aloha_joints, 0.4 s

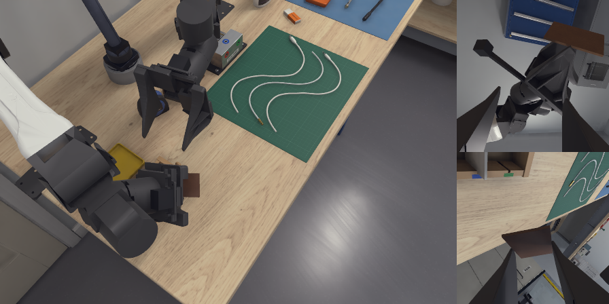R joints -9 7 105 51 41 -22, 394 -232 130, 30 72 -63, -46 69 56, 44. L joints 53 18 104 -24 67 -3, 345 -191 198, 23 -96 -13, 97 23 0, 75. Camera 640 -403 717, -31 41 -86, 82 57 -2
[0.930, 0.316, 1.823, -0.425, 1.167, -0.057, 1.00, -0.151, 0.117, 1.834, 0.895, 0.718, -0.382, 0.59]

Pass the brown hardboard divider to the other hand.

[0.930, 0.316, 1.823, -0.425, 1.167, -0.057, 1.00, -0.212, -0.012, 1.929, 0.886, 0.662, -0.156, 0.55]
